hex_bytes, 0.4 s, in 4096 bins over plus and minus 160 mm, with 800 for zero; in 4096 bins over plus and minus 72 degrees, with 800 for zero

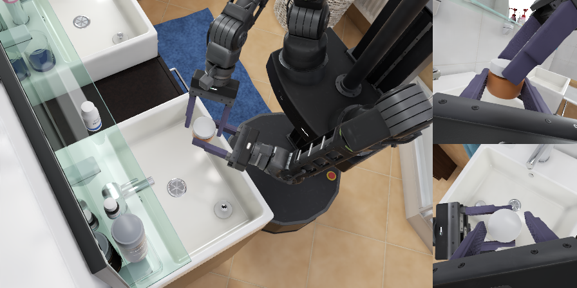R 82 935 462, -12 89 -45, -97 -1 24, 74. L 79 969 463, -93 0 36, 36 0 93, 58. Camera 2039, 11 91 40, 99 -12 0

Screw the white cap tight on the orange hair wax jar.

7FB7FD80297C63C3585437FE7FC8028008008008FB
